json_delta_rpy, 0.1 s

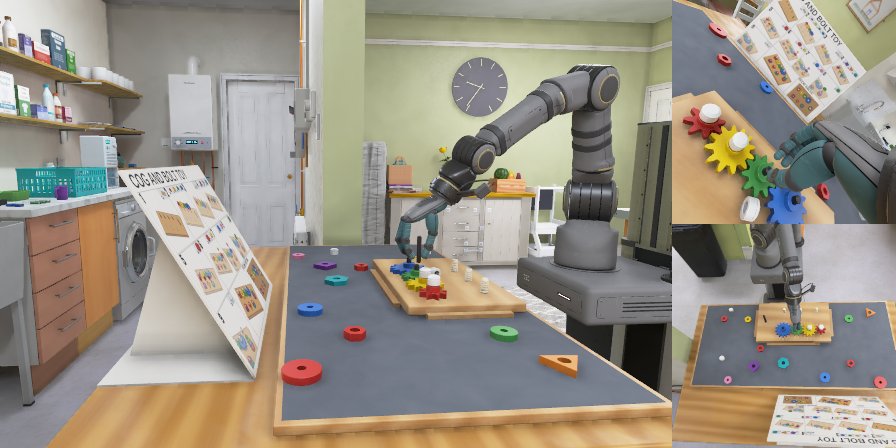R 512 157 86, 0 0 -100, 100 -1 0, 13, tips 13 27 105, 18 53 105, 3 53 105. Base. Camera 753 986 265, -10 -98 -14, -100 10 1

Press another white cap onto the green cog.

{"arm": {"grip": 0.05, "thumb": {"thumb_x": 0.0, "thumb_y": 2.1, "thumb_z": 0.0}, "index": {"index_x": 0.0, "index_y": -1.7, "index_z": 0.0}, "middle": {"middle_x": 0.0, "middle_y": -1.8, "middle_z": 0.0}}}
